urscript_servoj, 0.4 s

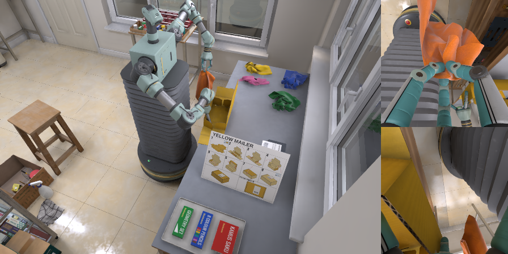R joints 60 18 -93 106 100 -100 -25, 337 -11 764, -17 6 -98, -79 59 17, 142, tips 0 -109 127, 96 55 129, -97 56 127. L joints 42 104 -86 123 114 -48 -128, 204 427 842, 3 -37 -93, 83 53 -19, 4, tips 0 11 146, 4 -5 149, -11 -8 145. Torso joints 384. Base. Camera 752 -1170 2036, -27 61 -75, 93 37 -3
servoj([1.0511, 0.3208, -1.6263, 1.8503, 1.7375, -1.7373, -0.4288]) # right
rq_move(0) # right
set_thumb([0.000, -0.109, 0.127]) # right
set_index([0.096, 0.055, 0.129]) # right
set_middle([-0.097, 0.056, 0.127]) # right
servoj([0.7397, 1.8095, -1.5068, 2.1541, 1.9951, -0.8308, -2.2283]) # left
rq_move(248) # left
set_thumb([0.000, 0.011, 0.146]) # left
set_index([0.004, -0.005, 0.149]) # left
set_middle([-0.011, -0.008, 0.145]) # left
set_torso([0.384])
set_base([0.000, 0.000, 0.0000])

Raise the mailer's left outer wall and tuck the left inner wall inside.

servoj([1.0391, 0.3481, -1.5919, 1.8144, 1.8280, -1.7090, -0.5438]) # right
set_thumb([0.000, -0.102, 0.132]) # right
set_index([0.095, 0.054, 0.129]) # right
set_middle([-0.098, 0.055, 0.126]) # right
servoj([0.7485, 1.8254, -1.4598, 2.1779, 1.9986, -0.8825, -2.1911]) # left
rq_move(193) # left
set_thumb([0.000, -0.017, 0.128]) # left
set_index([-0.033, 0.019, 0.111]) # left
set_middle([0.019, 0.010, 0.120]) # left
set_base([0.000, 0.000, 0.0002])
